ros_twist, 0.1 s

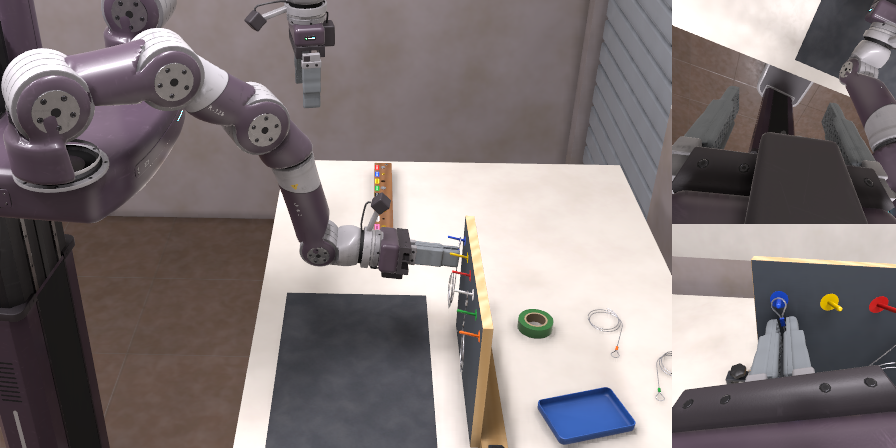R 609 49 170, 99 10 -10, 12 -96 23, 8. L 343 195 398, 0 0 -100, 30 -95 0, 94. Camera 593 -1222 1034, -12 84 -54, 99 14 0

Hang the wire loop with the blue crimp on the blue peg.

right_twist: {linear: {x: 0.000, y: 0.000, z: 0.000}, angular: {x: 0.00, y: 0.00, z: 0.00}}
right_gripper: {position: 0.021}
left_twist: {linear: {x: 0.000, y: 0.000, z: 0.000}, angular: {x: 0.00, y: 0.00, z: 0.00}}
left_gripper: {position: 0.094}
